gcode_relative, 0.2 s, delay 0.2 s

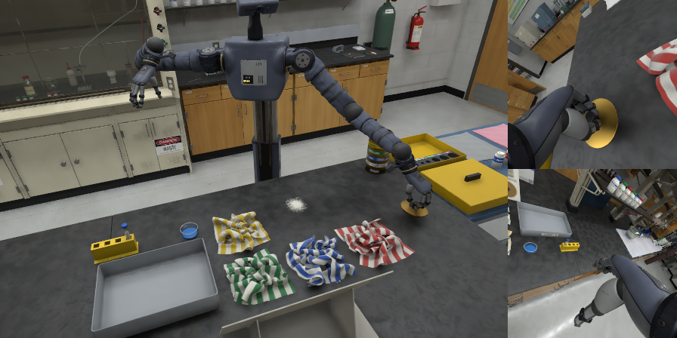R 440 -370 452, 0 0 -100, 96 -27 0, 96, tips 15 -12 123, 21 106 124, 4 106 125, -13 107 122, -28 104 102. L 468 716 61, 1 0 -100, -63 -78 -1, 9, tips 17 -35 123, 22 -57 124, 4 -60 126, -12 -54 121, -27 -56 109. Base. Camera 1608 365 899, -82 -22 -52, -22 97 -5

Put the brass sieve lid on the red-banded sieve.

T2 G91 G1 X-0.1 Y-0.1 Z1.2 A0.0 B0.0 C0.0 S0.0
T2 M100 (thumb) 0.0 -1.0 -0.5
T2 M100 (middle) 0.2 1.4 -0.5
